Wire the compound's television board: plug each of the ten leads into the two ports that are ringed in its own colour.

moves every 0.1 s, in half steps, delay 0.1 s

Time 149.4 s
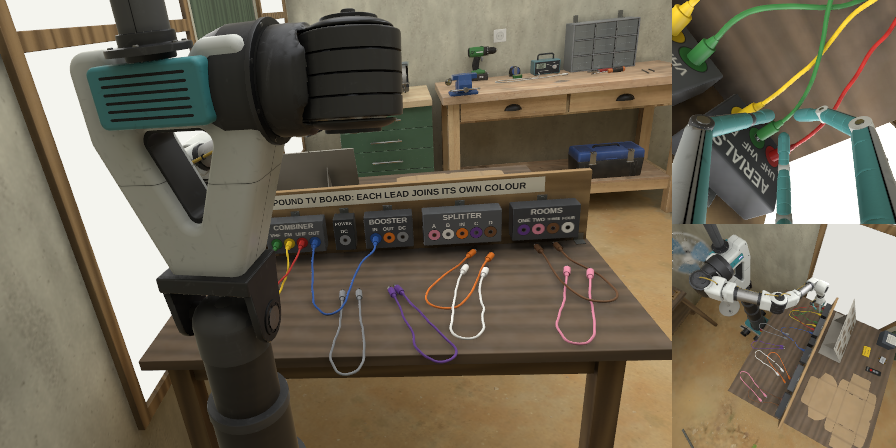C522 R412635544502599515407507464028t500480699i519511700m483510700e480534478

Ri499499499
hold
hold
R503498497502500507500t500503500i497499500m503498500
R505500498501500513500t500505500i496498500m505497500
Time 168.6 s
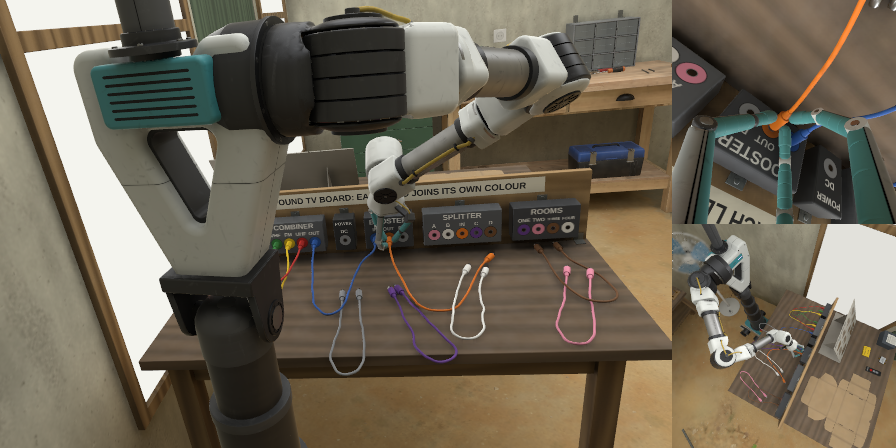C522 R516634536501588547400504494014t500483699i512507698m492506698e573526447

R498498493471476491500t500497500e481466529
R499498491464470489500t500500499
R497498490461468490500t500502500
R497498490464470489500t500501500i501501500m496502500
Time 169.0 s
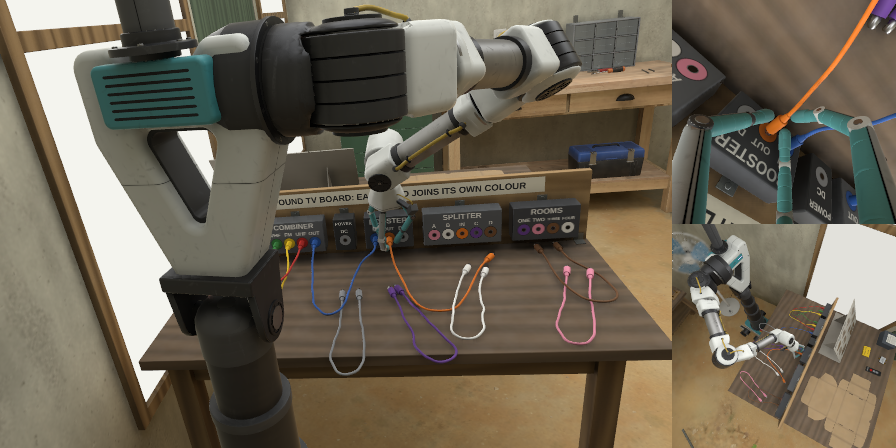C522 R516635534500594534402507481020t500480699i514508698m489508698e569520452

R497498490467474490500t500499501i503501501m495502501
R496496492473480492500i505501501m495502501
R496496492481484495500m497501501
Ri506501502
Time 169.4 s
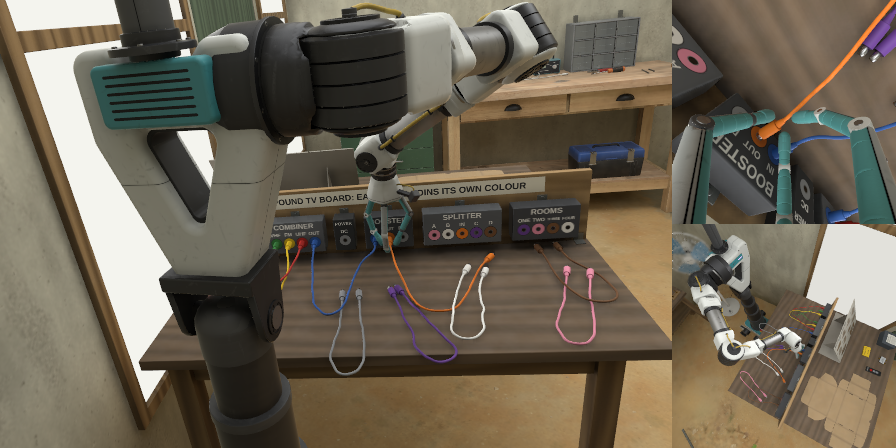C522 R516635532501598519406507468024t500480699i514510698m484510699e564516457

hold
hold
hold
R498498499
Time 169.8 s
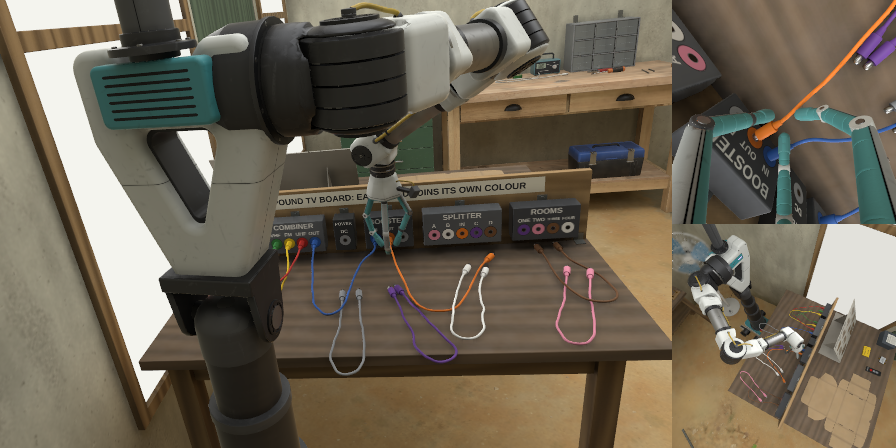C522 R516635531501599515407507463028t500480700i519511700m483510699e563515459

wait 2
Ri501499500
Ri500499499
R501500498
hold
Ri500499500
R498498499i500499500
hold
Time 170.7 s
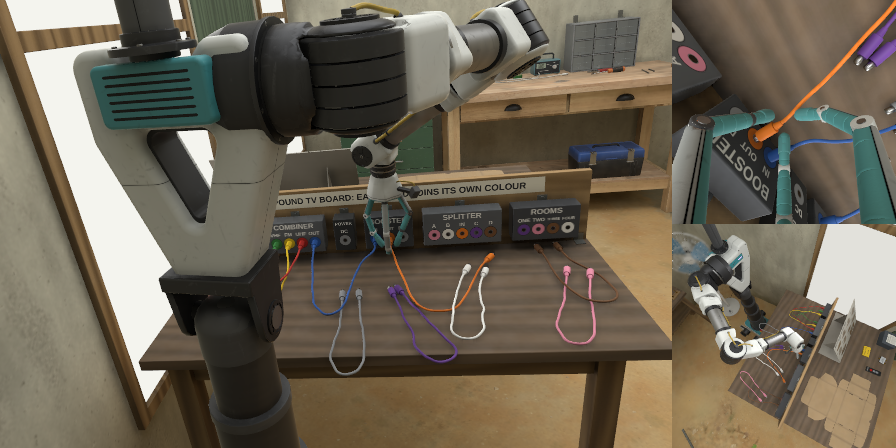C522 R516635532501599514407507464028t500480700i519511699m483510699e563515459

Ri499499500
hold
R498498499498500499500t500505500i496497500m504498500
hold
R498498499499502497500t500505500i495497500m504498500
Rt500505500i495497499m503498500
Rt500505500i494497499m503498500
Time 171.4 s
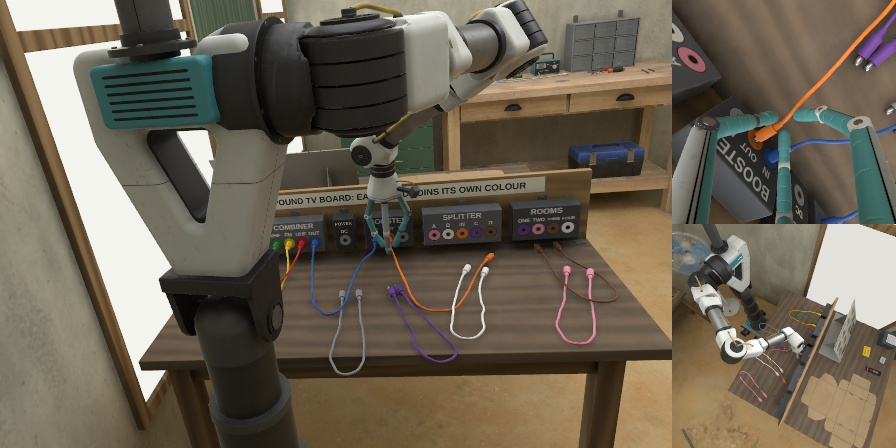C522 R516636531502599514407507464019t500486700i517510700m487508699e562515459

R498498499500500500500t500505500i494496499m503498500
Rt500500499m503498501
Rt500499499i495496499m503498500
R497498501i494496499m504497500
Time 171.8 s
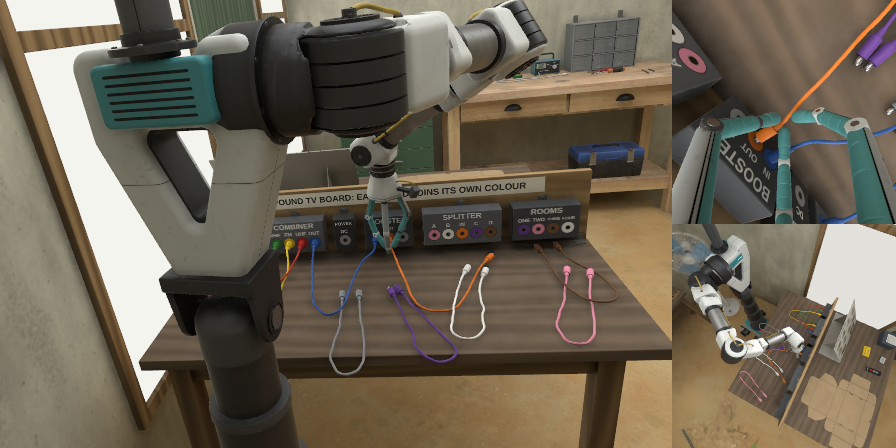C522 R516636531502599514407507464013t500488699i514509700m491506700e562515459

Rm505497500
R497496501t500499500i494496499
R495492502i495496499m500500499
R495490507i495496499m499500499
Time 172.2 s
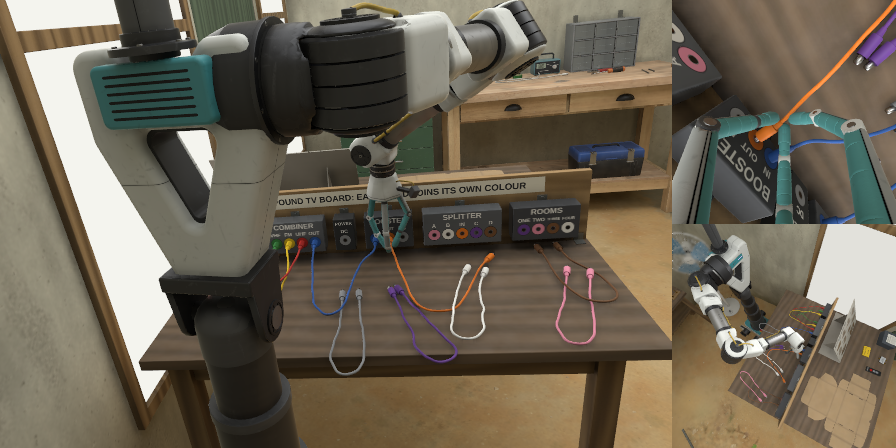C522 R516635532502599513407507464009t500486699i510507700m494504700e562515459

R495490513i495496499
R497490520i495496499
R497490525i495495499
R497490531i495495499
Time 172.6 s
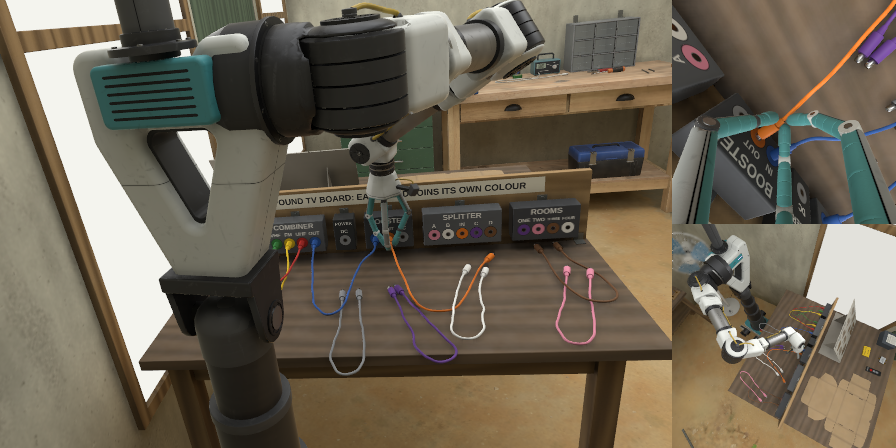C522 R516635533502599513407507464008t500486699i508506700m494505699e561515460

R497488537i494495499
R495488541t500504499i492494496m505495498
R496492533t500513496i484488492m511489495
R494494521t500518494i477483488m518487491
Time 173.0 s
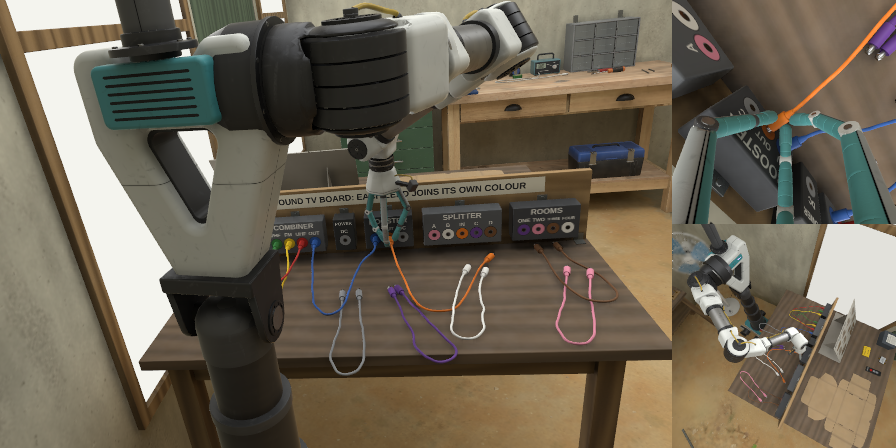C522 R516634537502599513407507464010t500485700i510509702m497505699e559515462

R493494519t500517494i476483488
R492494521
Rm514487492
R494498504
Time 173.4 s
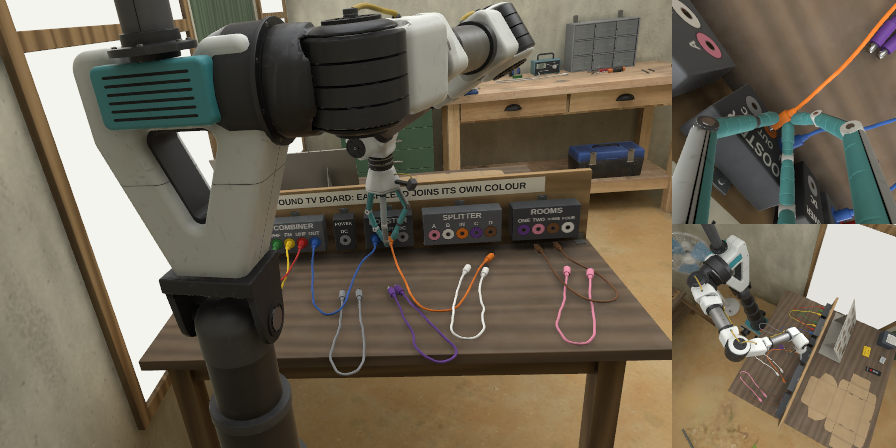C522 R516634537502599512407507465010t500486698i511510702m499506698e558515463

R496504482
R497508469
hold
R498506476i482485491m514488492
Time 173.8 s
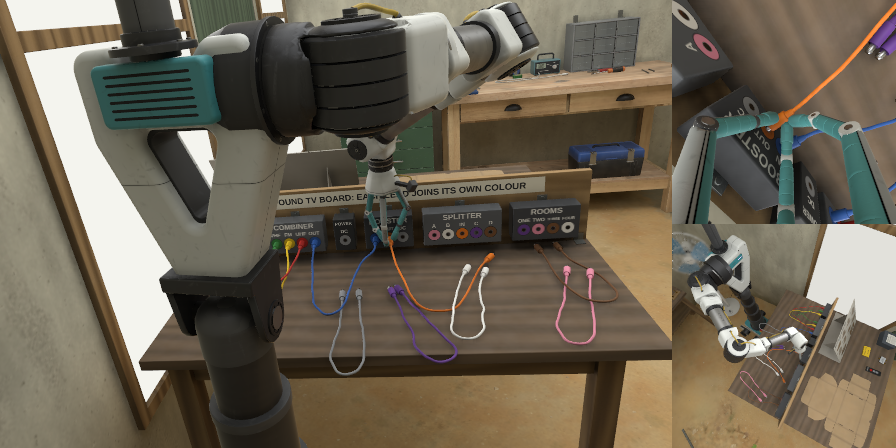C522 R516634535502599514407507464003t500487698i504504699m496503698e560515461

Rt500513496m515491493
Rt500505499i488495495m511495496
R500502496t500505499i487494495m513495495
Rt500496502i500501501m500502501
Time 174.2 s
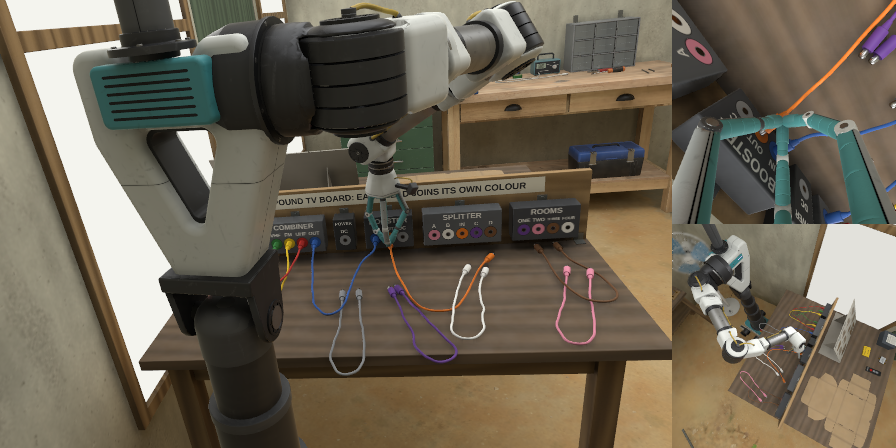C522 R516634534502599514407507464000t500492697i504501698m495501698e561515460

Rt500491503i510507501m491507501
R497498497t500485502i514509500m487509501
Rt500488501i512507500
Rt500496500
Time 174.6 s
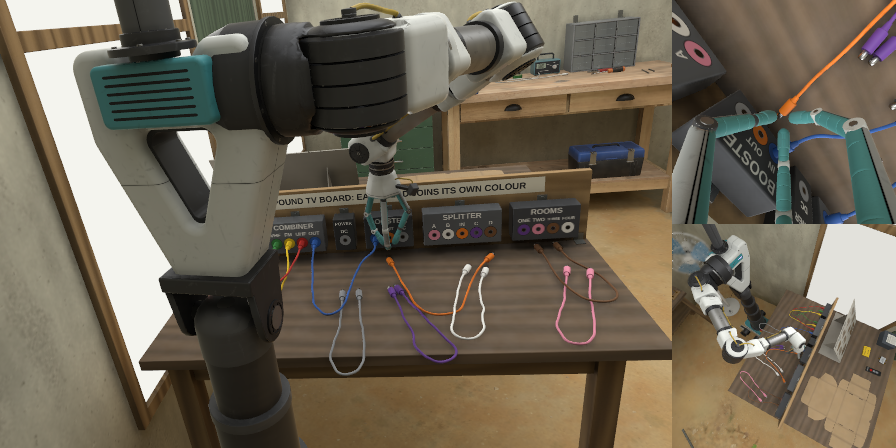C522 R516635534502599514407507464026t500478699i516509699m484509699e561515460

hold
Rt500502500
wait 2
R496486488t500498500i502501500m498502500
R496478477502504501500t500503500i498499500m502499500
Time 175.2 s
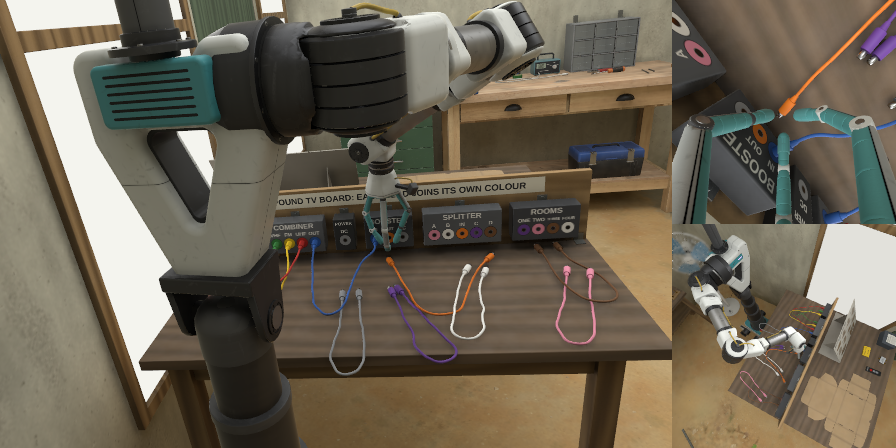C522 R516634534502599514407507464027t500480700i518510699m483510699e561515460

R497478473507510505500t500505500i496498500m504498500
R499486474513520511500
R505496476519528518500t500504500i496498500m504498500
R506504479521534523500t500505498i495497498m505497498
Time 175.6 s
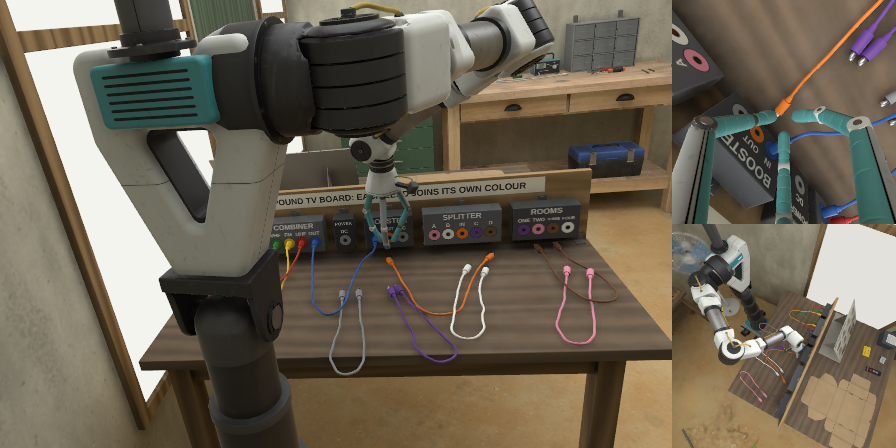C522 R516632531501599516405506468020t500484700i515509699m485508699e565514457

R506506479525536524500t500501500i499499500m501499500
R505506481525538524500
R505506481527540525500
R505506481527540525500
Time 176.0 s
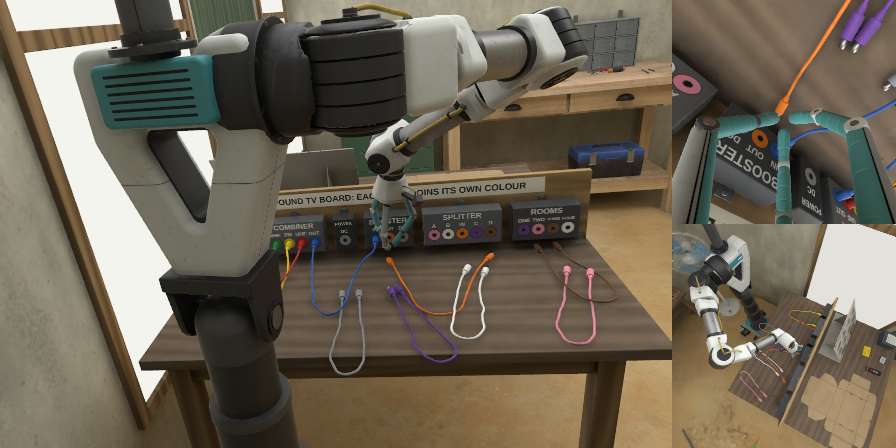C522 R516633529493596529401497487015t500486699i512507699m488507699e574520447

R505508481526540527500
R505508481527538525500
R504506482523536524500
R502506484522530521500
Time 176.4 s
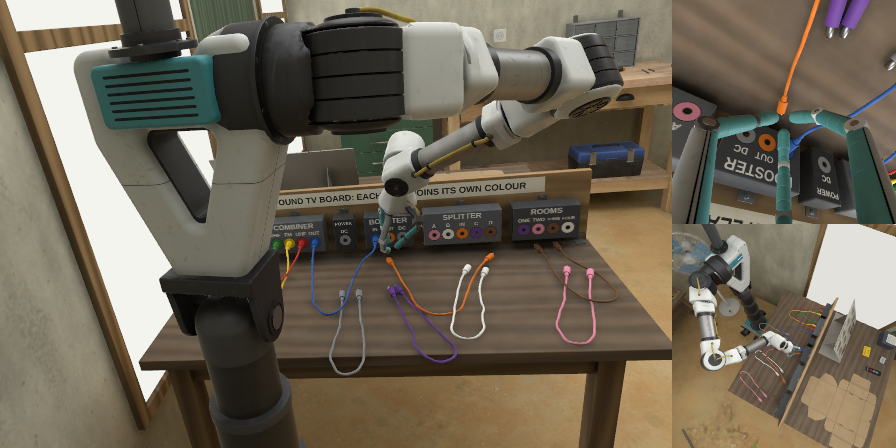C522 R517634527489589544402484507016t500485699i513507699m487507699e581529434

R502504488518524515500
R502504490513518511500
hold
hold
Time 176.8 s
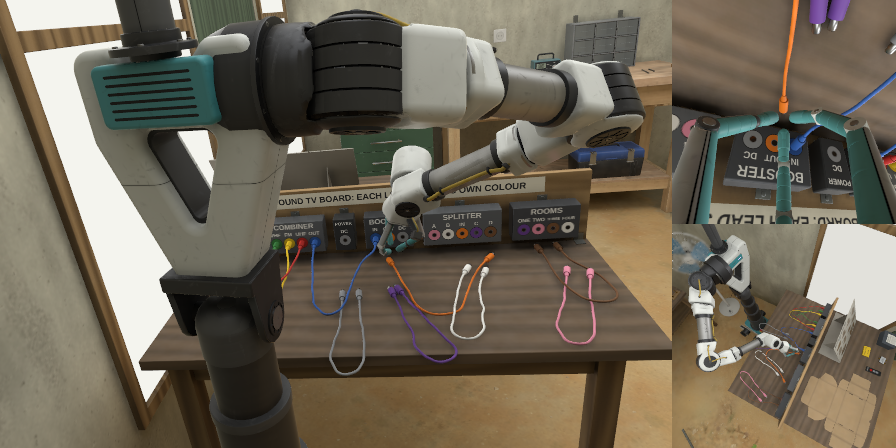C522 R518634526488583554406473520016t500485699i513507699m487507699e584538425

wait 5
R496498499
hold
hold
R496512499e497504503
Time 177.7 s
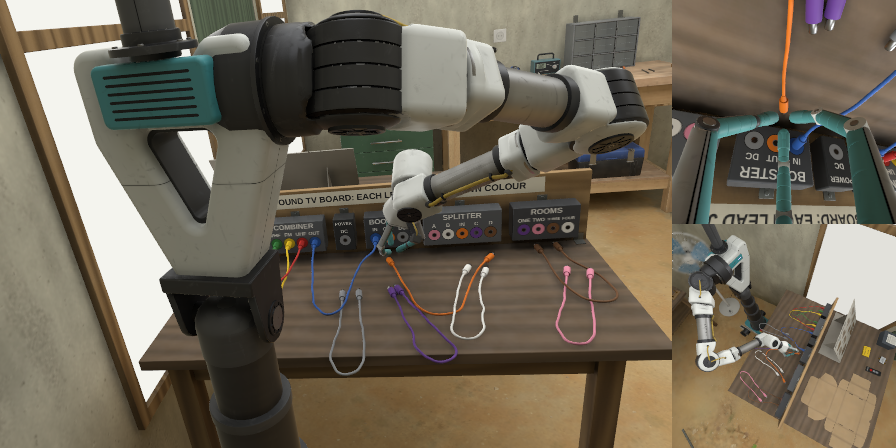C522 R518634525488582555406472521016t500485699i513507699m487507699e584539424

R496530499502500501500e496514500
R496550499
R498562499
R498558499
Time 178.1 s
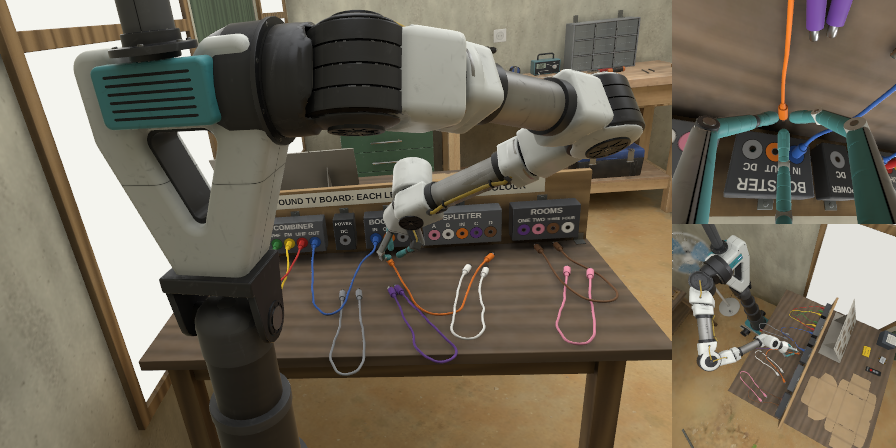C522 R518639526487582556406472521016t500485699i513507699m487507699e583541425

R498546499t500503500i498499500m502499500
R498530499t500505500i496498500m504498500
Rt500505500
R499508497t500505500i496498500m504498500
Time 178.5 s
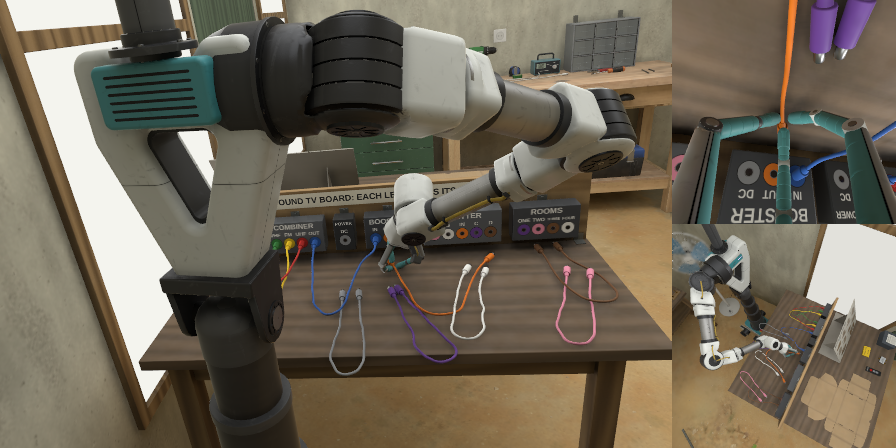C522 R518647526487582556406471520009t500489699i510506699m490506699e581546425

Rt500505500i496498500m504498500
Rt500505500i496498500
R500500494t500506500i496498500m504497500
R502498484t500507499i495497500m504497500
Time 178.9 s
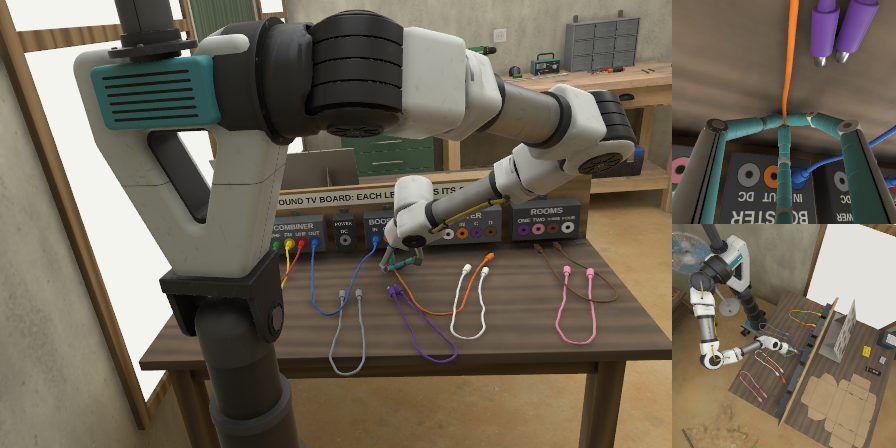C522 R518647526487582556406471520003t500493700i507505700m493505699e581546425

R505498470t500508499i495496499m504497500
R508498454i494495499m505497500
R511498442i493494499
R510498444i493493498m506496499
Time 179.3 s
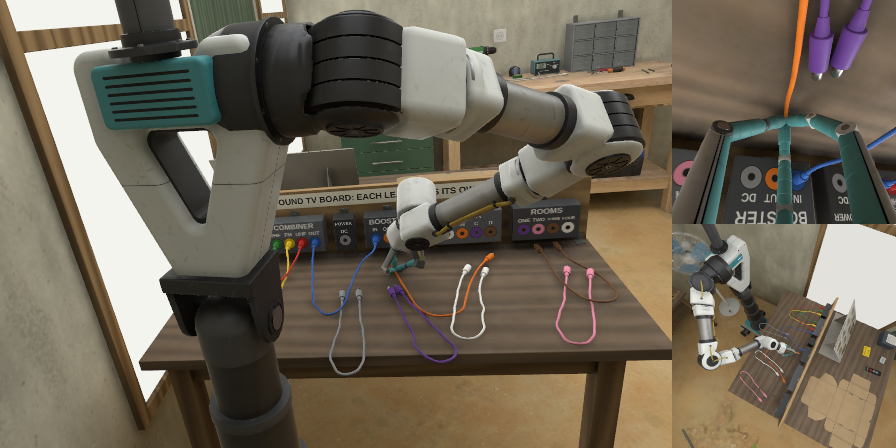C522 R519647521487582556406471520000t500496701i506506702m495504701e582546422

R508498454t500500498i497496497m501498498
Rt500494497i503499496m496501498
R501498485t500487497i508502496m490505498
R498496495t500481498i514506497m486508500
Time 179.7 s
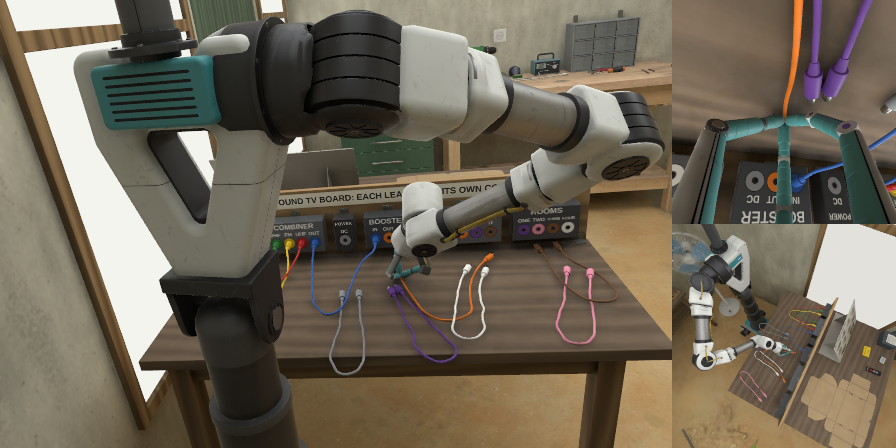C522 R521647514487582556406471520007t500489699i508505698m492505699e585546416

R497494497500498500500t500485500i513507500m488507500
R497492501496494499500t500489501i507504501m494503500
R499490504493486495500m500500499
R499484508490476492500t500502500i494497499m507496498
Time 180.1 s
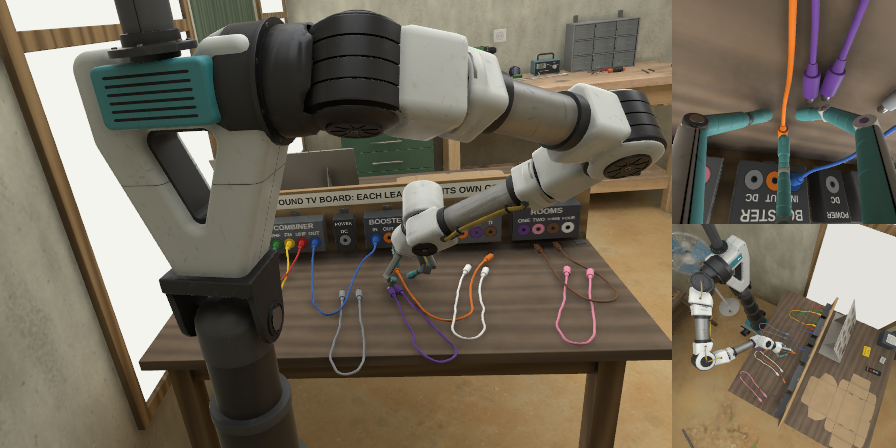C522 R520646514487582555406472519033t500476698i520511698m480511699e585545416

R498478512485466490500t500509499i489494497m512493497e503430548
R496474516483458489500t500511498i487493496m513493496e498414563
R497476520480454486500t500508498e490414573
R496482522480452486500t500494502i509505503m489506503e482430572
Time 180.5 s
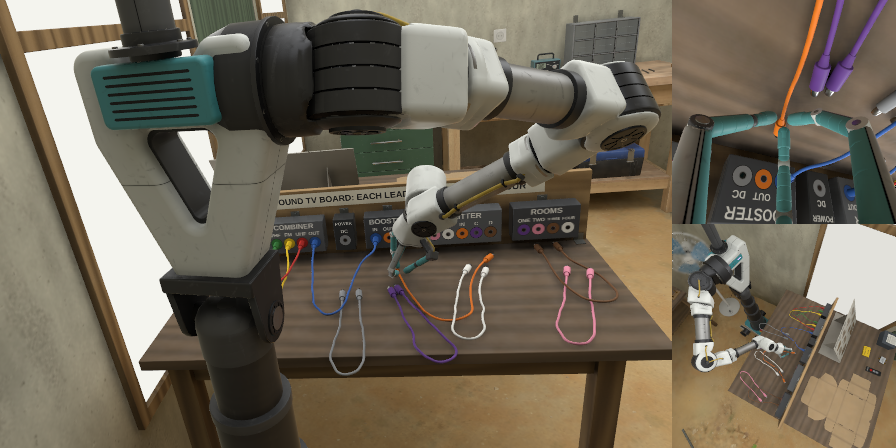C522 R520644516482587546403477504009t500485697i508505695m493504695e586537422

R495486526480452486500t500492503i512507505m486508505e476444570
R492488527480452486500e467448577
R491492529480452486500e464456574
R490492528480456486500e462470569
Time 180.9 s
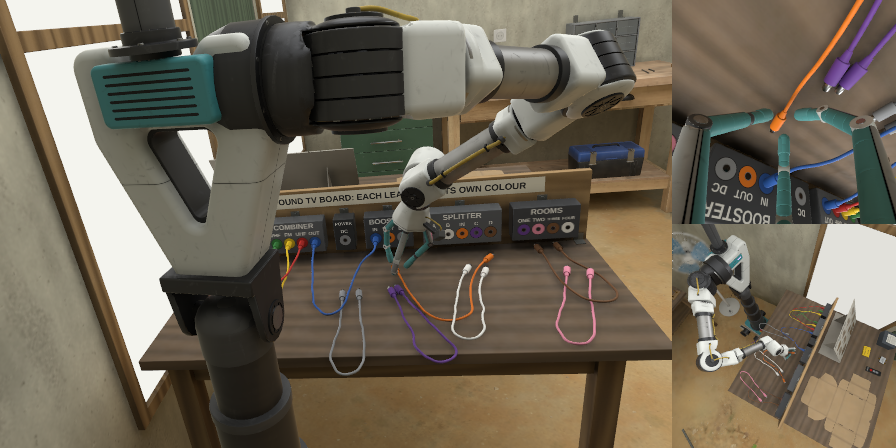C522 R519643519478592532403484481031t500478699i519511700m481511700e582527433

R489494524481462489500
R489494517486470493500
R491496512489478494500
hold
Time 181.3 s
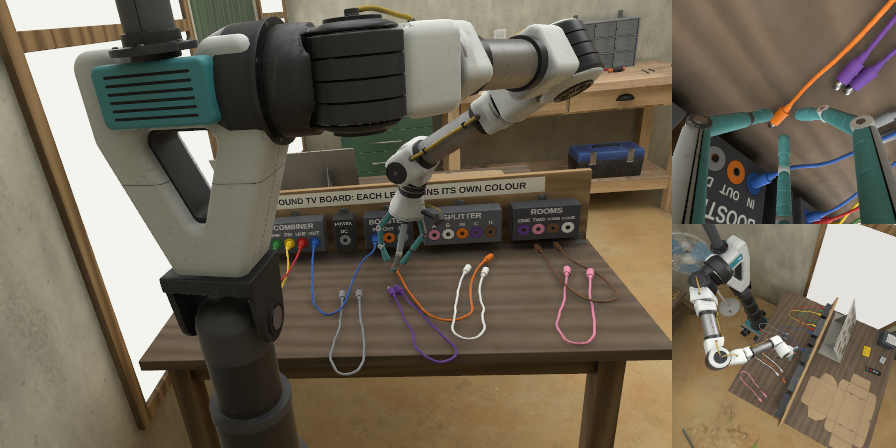C522 R518643522479596518408486462031t500478699i519511700m481511700e576523444

R496496500
hold
R497498497500498500500
hold
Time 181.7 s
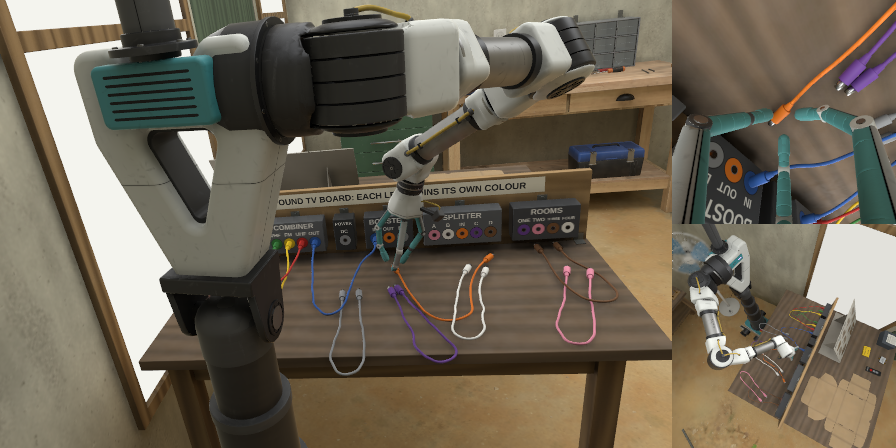C522 R518642522479596516409487460031t500478699i519511700m481511700e575522446

hold
hold
R497508497501502498500
R497518497499504497500
R498526495
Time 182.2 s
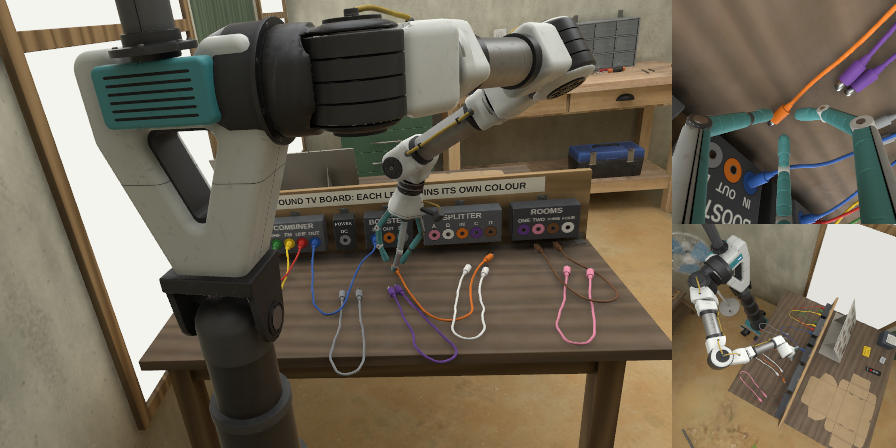C522 R518643522479596516409487460031t500478699i519511700m481511700e575523446

R497526497t500502500i497498500m503498500
R499520497t500505500i495497500m505497500
R498512499
Rt500505500i495497500m505497500
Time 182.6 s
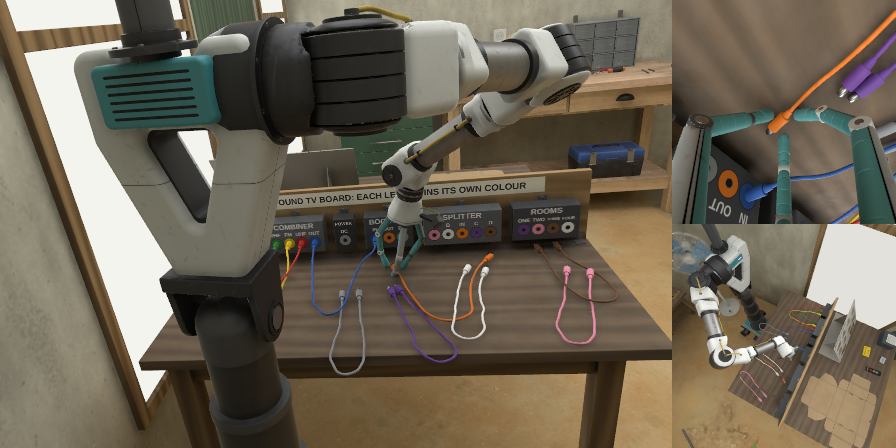C522 R518647522480597516409487461026t500480699i516509700m483510700e574525446

R499506497t500504500i496497500m505497500
Rt500504500i496497500m505497500
R497504497t500501500i499498499m502499499
Rt500507497i491493496m510493495
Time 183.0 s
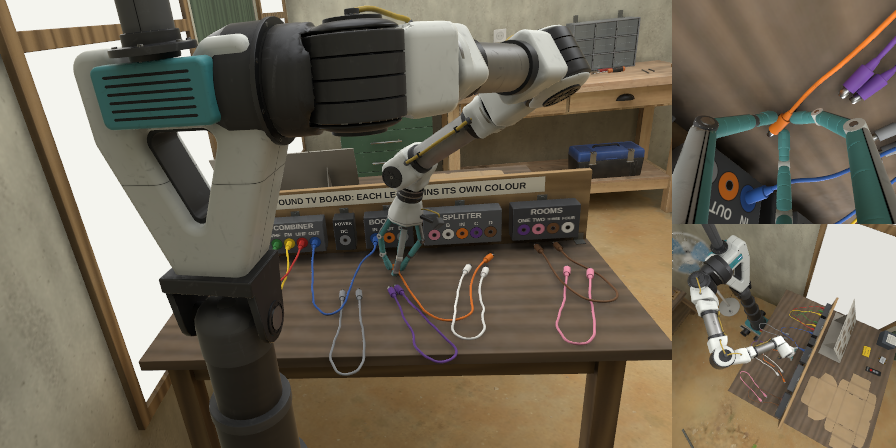C522 R518647522480597516409488461016t500485699i511508700m488508700e574525446

Rt500514495i482488492m518488491
Rt500519493i478486490m522486490
Rt500519493m516487492
Rm511487494
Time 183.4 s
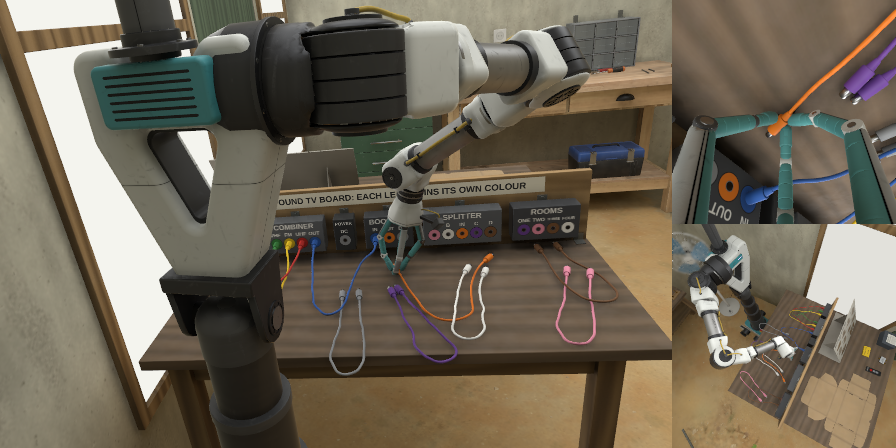C522 R518647522480597516409488461008t500485698i508506698m496506697e573525447

R497496497500502500500t500518494i482486491m510486495
R497478497501504498500i483485491m509485495
R495456496501510496500
R491432497503522491500t500514496i489488494m504488497
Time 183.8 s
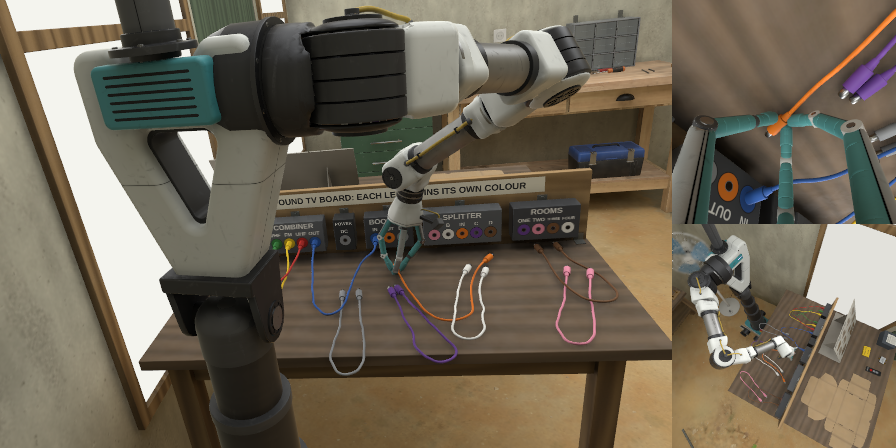C522 R518647522480597516408488462008t500485698i507506698m495506697e574525446

R485426501505534487500t500513496i492489495m503489497
R479434511507540486500t500515495m503489497
R476454523507540486500t500516494i493489495m503489497e483486523
R477474534507532488500e472496535
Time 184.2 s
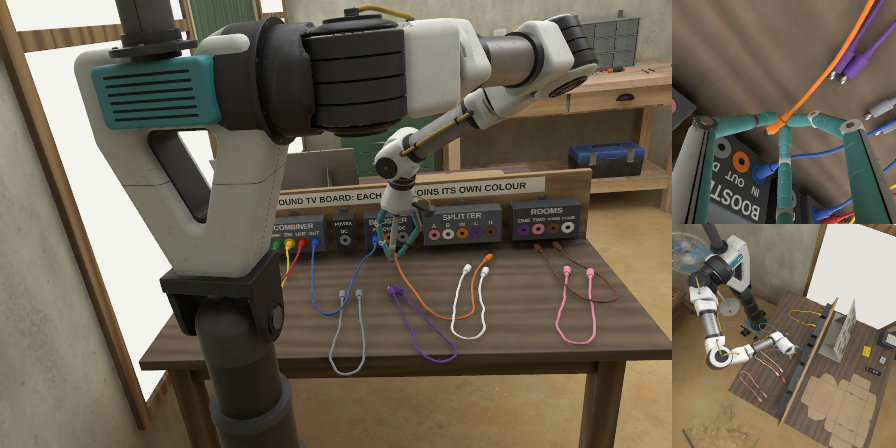C522 R517637522488597520403494475008t500484699i507506698m494505697e575521445

R481486540503524491500
R488494538t500517494i493488495m501489497
R495496532501508498500
R497498520
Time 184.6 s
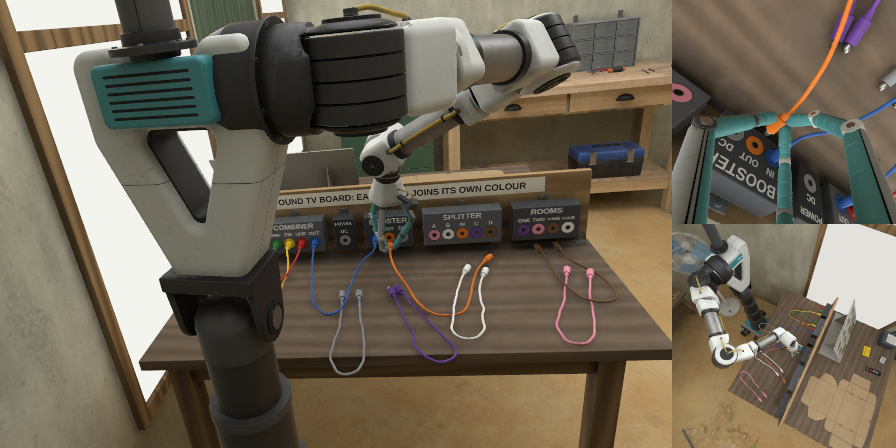C522 R515634529497597524400500490008t500484699i507505698m494505697e570521451

R498498510
Ri494487495m501489498
hold
hold
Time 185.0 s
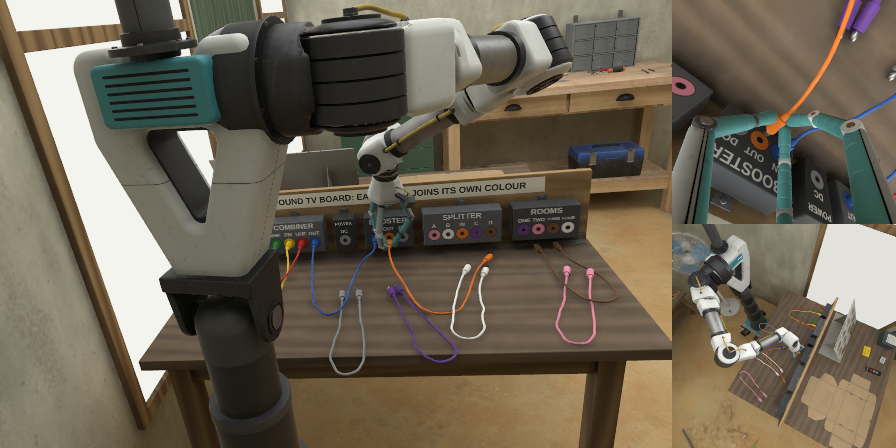C522 R515635531497597524400500491008t500484699i507505698m494505697e569521452

R500496506503498499500
R499496515
R499496521503498499500
R499498521503498499500
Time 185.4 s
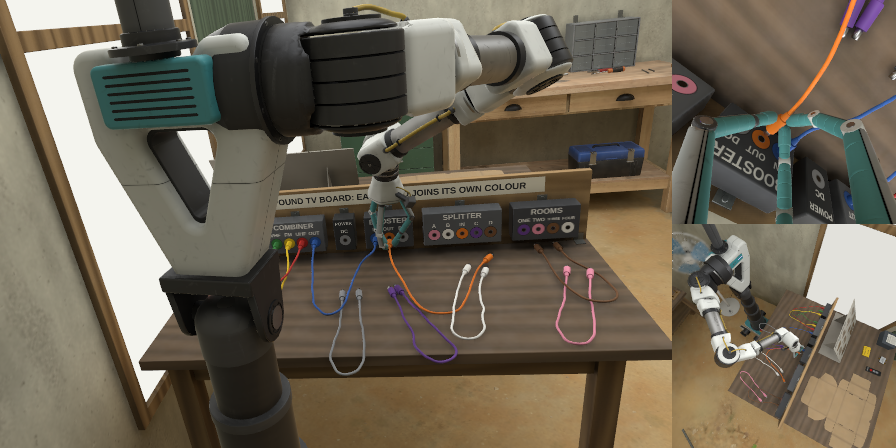C522 R515634532498597525400500491009t500484699i507505698m494505697e569521452

R500498517507498498500
R500498511513500499500
R500498506522500498500
R499496504527500497500i493486495
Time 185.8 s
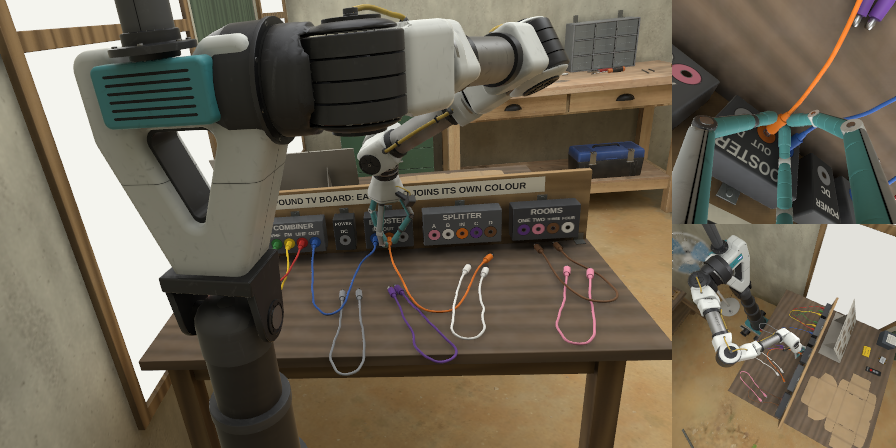C522 R516634535498596528401501490009t500484699i508505698m494505697e569522452

R497496503527500497500t500519493i490485494m503487497
R496494505522500498500t501521492i487483492m505485496
R496494505i485483491m506484495
Ri486483492m505484495
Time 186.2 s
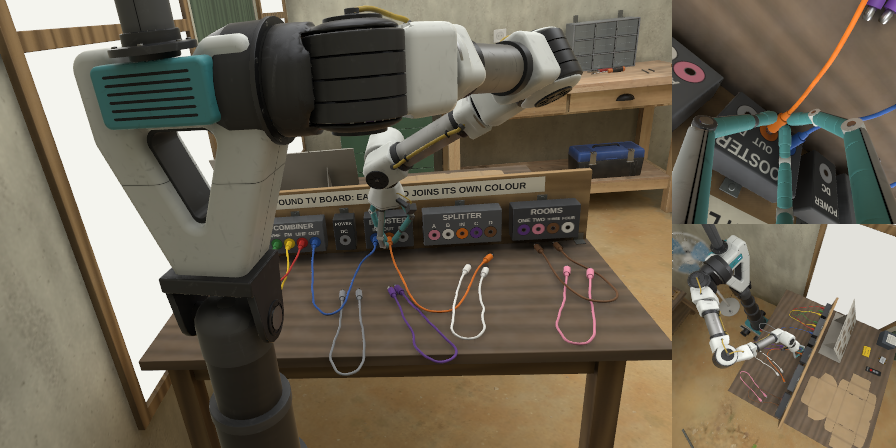C522 R516634536499592540401504490009t500484699i509505698m494505698e572527448

Rt501521492
hold
hold
R497494508503502499500t501529488i483480490m508481493
R498494512503506499500t501532486i479478487m512479491
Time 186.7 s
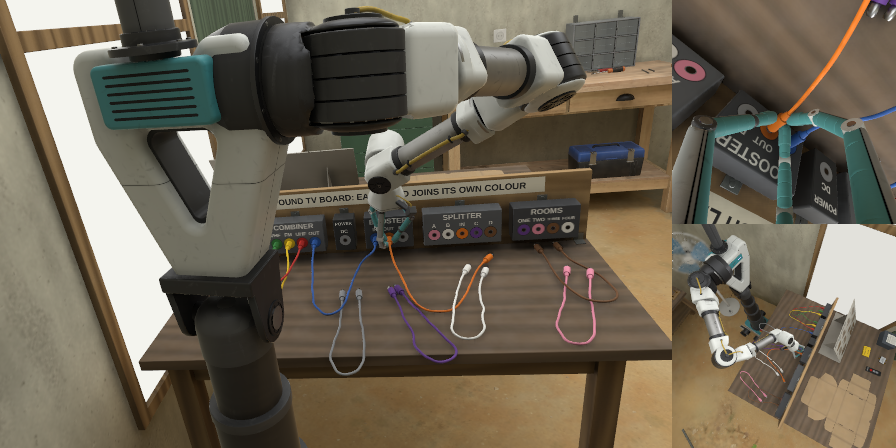C522 R516634536500591541401504490009t500484698i508505698m494504698e572527447

R497492518503508499500t501530487i478477486m513478490
R498492523502508501500t501528488
R497490526502508501500t501528488m512477490
R498490527
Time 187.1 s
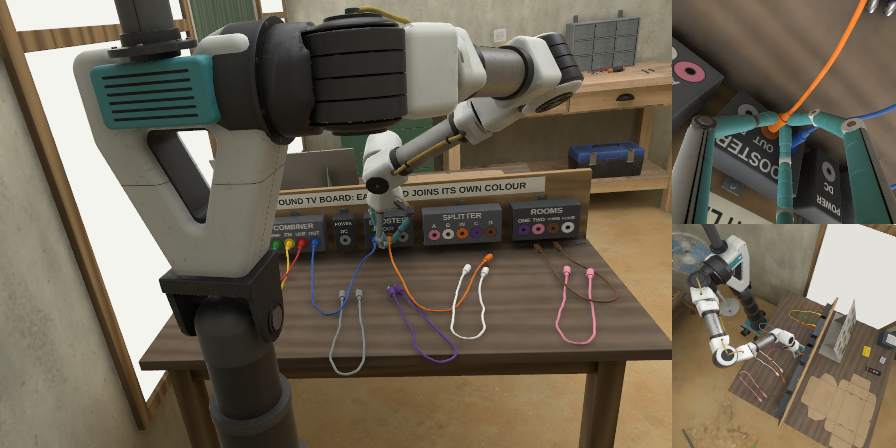C522 R516635536501591541400504494008t500485698i509505698m495505698e572527448

R498490527t501528489m510477491
R499492519t500527490i470483484m526483484
R498494506
R498496495
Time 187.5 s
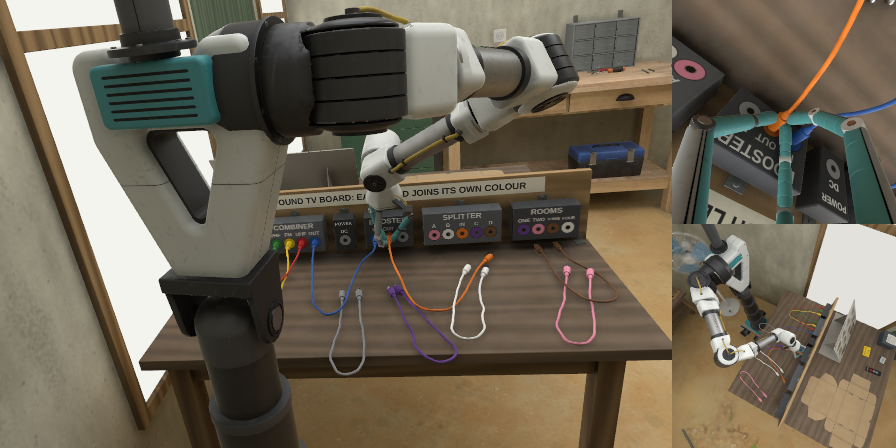C522 R516634538502591541400504496008t500485698i509505698m499505696e571528449

R496498492m519481487
R496498494503500499500
Re503496497
hold
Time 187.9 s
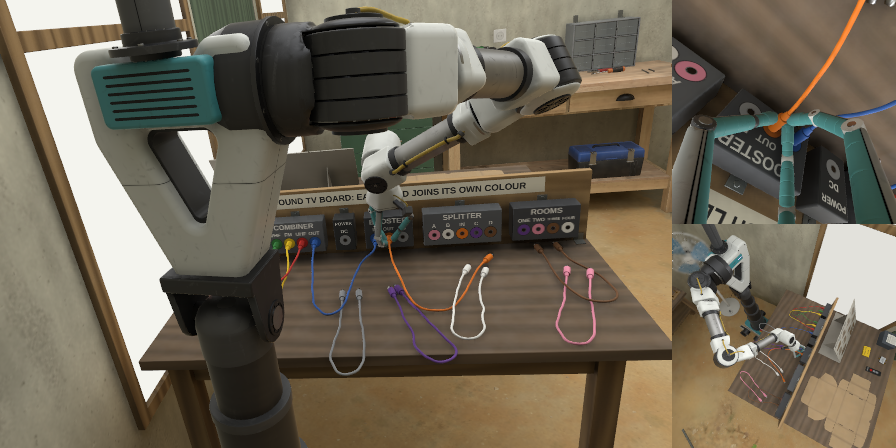C522 R516634537502591542400504496007t500485698i508505698m499506696e571528448

R497496497t500519494i480486490m511485493
Ri481486491m509485494
Rt500514495i486490493m508490495
R497496497t500505498i495497498m503497498
